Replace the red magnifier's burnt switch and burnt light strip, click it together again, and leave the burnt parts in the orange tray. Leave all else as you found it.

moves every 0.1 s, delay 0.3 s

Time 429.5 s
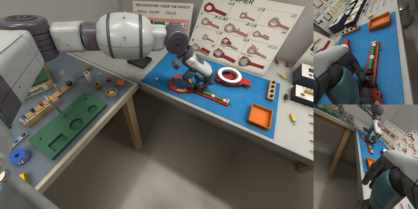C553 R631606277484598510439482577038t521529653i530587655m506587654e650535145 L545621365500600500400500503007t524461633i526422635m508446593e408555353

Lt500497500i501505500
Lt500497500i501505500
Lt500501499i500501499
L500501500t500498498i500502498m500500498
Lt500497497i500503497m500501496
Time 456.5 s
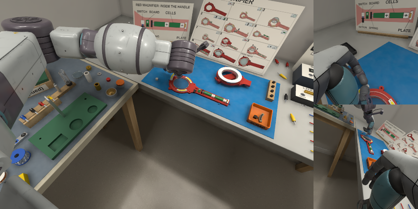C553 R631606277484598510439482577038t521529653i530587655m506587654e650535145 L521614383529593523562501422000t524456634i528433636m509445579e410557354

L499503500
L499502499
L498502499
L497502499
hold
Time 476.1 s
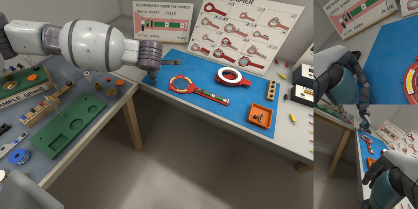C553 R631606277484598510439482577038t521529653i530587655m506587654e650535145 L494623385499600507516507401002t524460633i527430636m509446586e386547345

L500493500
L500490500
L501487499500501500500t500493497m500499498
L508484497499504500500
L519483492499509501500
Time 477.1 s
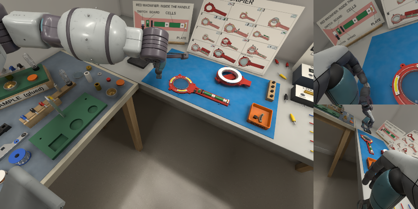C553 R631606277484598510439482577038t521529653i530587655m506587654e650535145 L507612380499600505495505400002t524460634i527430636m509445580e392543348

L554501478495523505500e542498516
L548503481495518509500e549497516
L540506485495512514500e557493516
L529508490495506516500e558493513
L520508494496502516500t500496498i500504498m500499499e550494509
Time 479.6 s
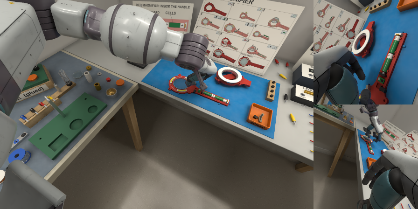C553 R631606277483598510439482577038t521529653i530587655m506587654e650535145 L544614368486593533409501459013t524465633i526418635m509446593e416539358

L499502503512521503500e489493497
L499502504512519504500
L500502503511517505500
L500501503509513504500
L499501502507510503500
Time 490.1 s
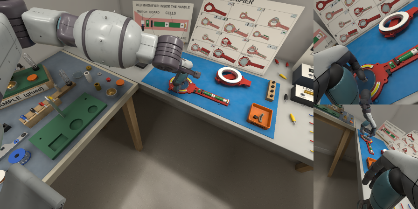C553 R631606277484598510439482577038t521529653i530587655m506587654e650535145 L527617365500600500452500412013t524465633i526418635m508446593e400542352

L501498501500501500500t500498499i500502499
L507499510500509500500t500499500i500501500
L511500518500516500500t500501500
L508502514500512500500t500499500i500502500m500500499
L503504505t500501500i500501500m500499500
L501504500t500501500
L500503499t500498499i500502499m500500499
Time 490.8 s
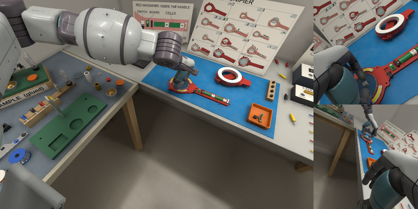C553 R631606277484598510439482577038t521529653i530587655m506587654e650535145 L529616369499600500442500419010t524464633i526420635m508446593e400542352

Lt500499500i500501500m500500501
hold
Lt500498500i500502500m500500499
Lt500499500i500500501m500500501
Li500501500m500500499
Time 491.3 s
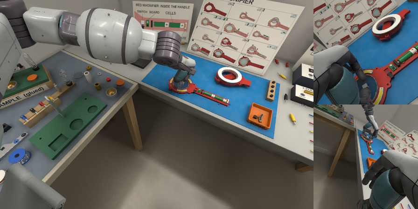C553 R631606277484598510439482577038t521529653i530587655m506587654e650535145 L530618371500600500439500421008t524463633i526422634m509446592e400542352

Lm500500501
Lt500496500i501504500
Li501505500
Lt500496500
Lt500497500i500505500
Lt500497500i500505500
Lt500497500i500505500
Lt500496500i501505500
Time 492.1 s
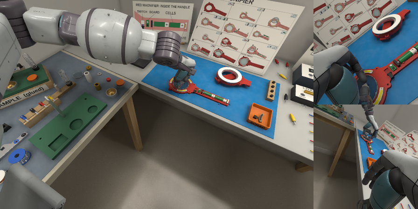C553 R631606277484598510439482577038t521529653i530587655m506587654e650535145 L530618370500600500439500421001t524458633i527427635m509446593e400542352

Lt500501500i500501500
Lt500498498i500502498m500500499
Lt501496497i501503497m500501496
Lt501496498
Lt501495498i501504498m500500496
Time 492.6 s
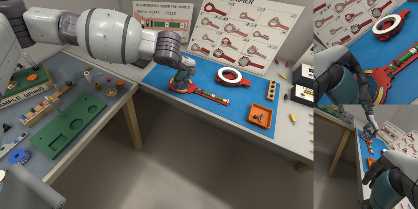C553 R631606277484598510439482577038t521529653i530587655m506587654e650535145 L530618371500600500439500421000t524456634i527432636m509446593e400542352

Lm500500496
L500499500m500500496
L500497500m500500496
L500496500e502493501
L500496500m500500496e502493501
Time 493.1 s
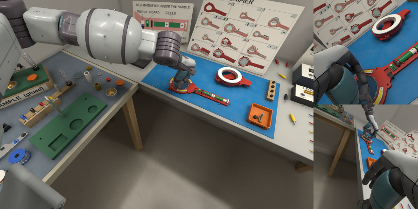C553 R631606277484598510439482577038t521529653i530587655m506587654e650535145 L530618370500600500439500421000t524456633i528432635m509446588e400542352

L500497500e500498500
Lm500500496
hold
Lm500499498
L501499500
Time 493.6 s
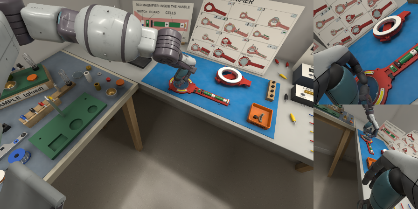C553 R631606277484598510439482577038t521529653i530587655m506587654e650535145 L530616370500600500439500421000t524456633i528432635m509446582e400540352

L502497502500502500500
L503495503500505500500
L505497506500510500500
L507499509500515500500
L509500511499518500500
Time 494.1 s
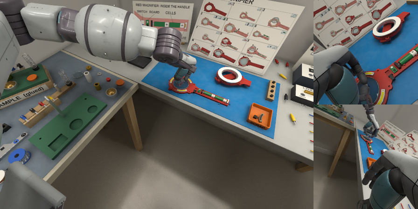C553 R631606277484598510439482577038t521529653i530587655m506587654e650535145 L530615371500600500437500422000t524456633i528432635m509445579e400540352

L510500511499518500500
L510500511500518500500e504494502
L510500511500518500500e507492503
L509499511500518500500e507494503
L509500511499518499500e510496504
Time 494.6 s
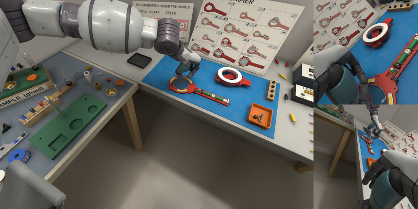C553 R631606277484598510439482577038t521529653i530587655m506587654e650535145 L536615376499600500415499447000t524456633i528432635m509445579e401538353

L510499511499519499500
L510500511500519500500
L509500511500518500500
L510501511500518500500
L510501512500518500500
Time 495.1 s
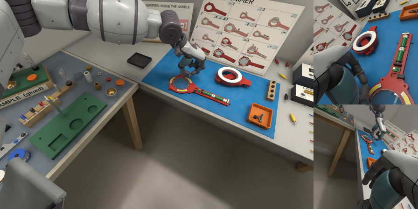C553 R631606277484598510439482577038t521529653i530587655m506587654e650535145 L540614382499600500403499476000t524456633i528432635m509445579e406535354

L510502511500518500500
L509503511500518500500e521509505
L509506511499518500500
L509509510500516500500
L507514507500513500500
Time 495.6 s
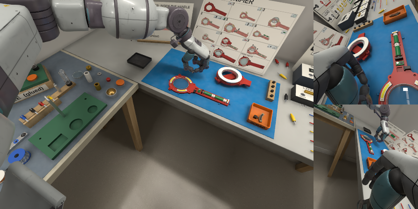C553 R631606277484598510439482577038t521529653i530587655m506587654e650535145 L546616388500600500401500514000t524456633i528432635m509445579e417541358

L504513504500508500500
L501511502
L501505500
hold
hold
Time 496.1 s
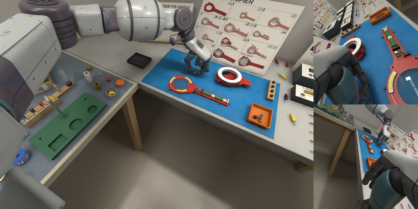C553 R631606277484598510439482577038t521529653i530587655m506587654e650535145 L549621391500600499406500533000t524456633i528432635m509445579e425547359

hold
Lt500497499i500503499m500499500
Lt500499500i500501500
Lt500501500i500499500m500501500
Lm500501500
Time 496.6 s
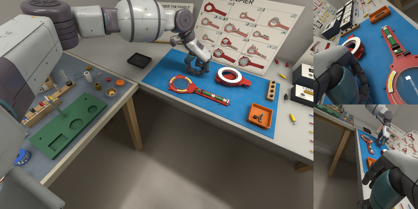C553 R631606277484598510439482577038t521529653i530587655m506587654e650535145 L549622392500600500406500533000t524456633i528432635m509445579e426548359

Lt500502500i500498500
Lt500504500i499495500m500500505
Lt500507500i499492500m500500507
Lt500508501i498490500m500500510
Lt500505500i499493500m500500508
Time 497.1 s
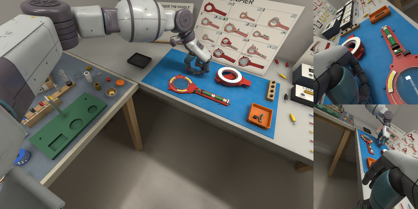C553 R631606277484598510439482577038t521529653i530587655m506587654e650535145 L549622392500600500406500533000t524458633i527429636m509446580e426548359

Lt500501500m500500506
L499500500m500500504
L496500502
L492500503
L492500503
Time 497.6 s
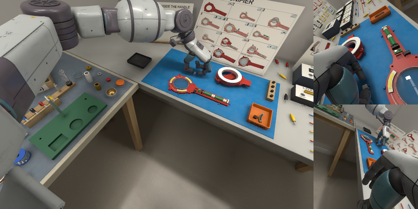C553 R631606277484598510439482577038t521529653i530587655m506587654e650535145 L549622392500600500406500533011t524464633i526420636m509446591e426548359

L494500502
L496500501
L497500501e498496500
L497499501
L497498501
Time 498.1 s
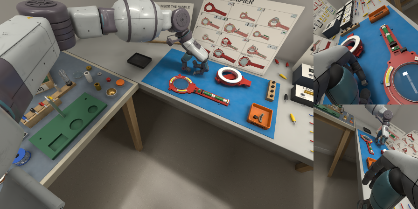C553 R631606277484598510439482577038t521529653i530587655m506587654e650535145 L546622393500600500406500533011t524464633i526420636m509446593e423548358

L497498501
L498498501
L498499501
L497499501
L496500501
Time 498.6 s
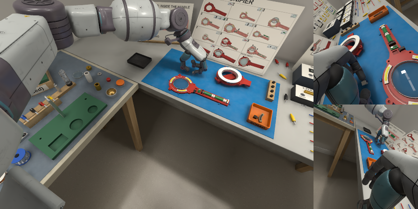C553 R631606277484598510439482577038t521529653i530587655m506587654e650535145 L544621393500600500406500533011t524464633i526420636m509446593e422547358

L496500501
hold
hold
hold
L505500498500508500500i500501500
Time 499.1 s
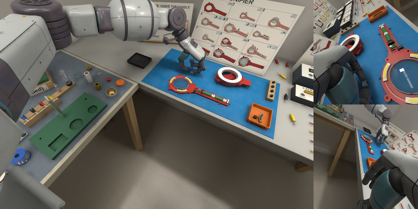C553 R631606277484598510439482577038t521529653i530587655m506587654e650535145 L543621394500600500406500533011t524464633i526420636m509446593e421547358

L510500496500515500500t500498499i500503499m500500498
L508503497500511500500t500499500i500502500m500499500
L503505499500504500500i500501500
L500503500t500497499i500503499m500500498
L499501500t500501500i500501500m500500501
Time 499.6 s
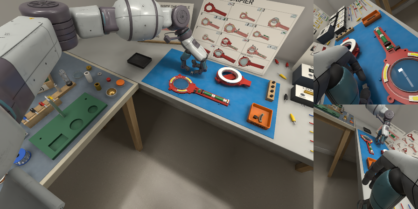C553 R631606277484598510439482577038t521529653i530587655m506587654e650535145 L545621393501600500411501545009t524463633i526421635m509446592e425549359

L499501500t500500501i500499500
Lt500501501
Li500499500
hold
Lt500498500i500502500
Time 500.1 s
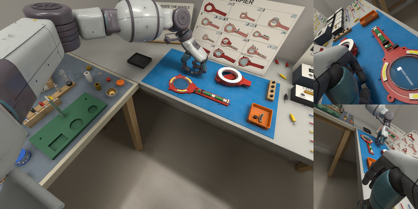C553 R631606277484598510439482577038t521529653i530587655m506587654e650535145 L545623393501600500411501546009t524463633i526421635m509445593e426550359

Lt500495500i500505500
Lt500495500
Lt500496500i501505500
Lt500497500i501505500
Li501505500
Lt500497500i500505500
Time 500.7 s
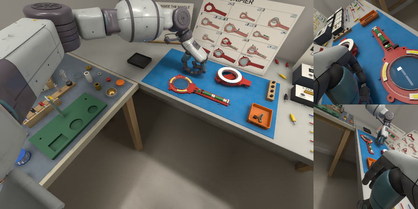C553 R631606277484598510439482577038t521529653i530587655m506587654e650535145 L545623393501600500411501546002t524458633i527426635m509445593e426550359

Lt500501499i500501499
Lt500498498i500502498m500500498
Lt501496497i501503497m500501496
hold
Lt501495498i501505498m500500496
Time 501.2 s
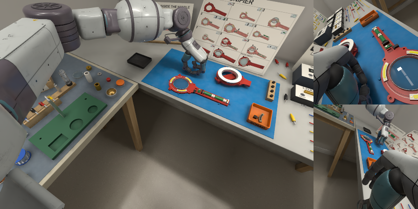C553 R631606277484598510439482577038t521529653i530587655m506587654e650535145 L545622393501600500411501546000t524457634i527430636m509445593e426550359

Lm500500496
L500499500m500500496
L500497500m500500496
L500495500
L500495500m500500496
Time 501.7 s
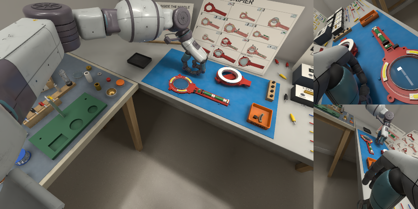C553 R631606277484598510439482577038t521529653i530587655m506587654e650535145 L545622393501600500411501546000t524457633i527430635m509446586e426550359

L501497500
Lm500500496e502496501
L500500500
hold
Lm500498499
